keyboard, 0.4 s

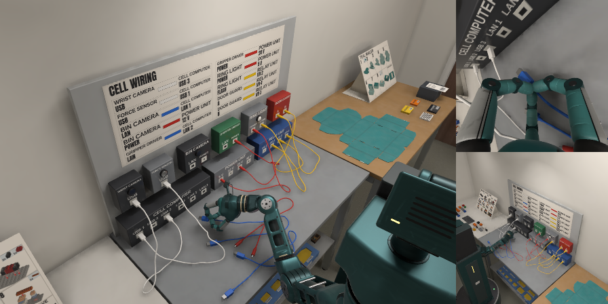R -58 935 801, -65 75 13, 73 66 -16, 0, tips 0 -6 135, 8 5 137, -9 5 137. Base. Camera 976, 1 61 79, 100 -1 0

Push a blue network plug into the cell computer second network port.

> a11 w37 i2 e27 j3 x1 thumb 0 1 -1 index -1 0 -1 middle 1 0 -1
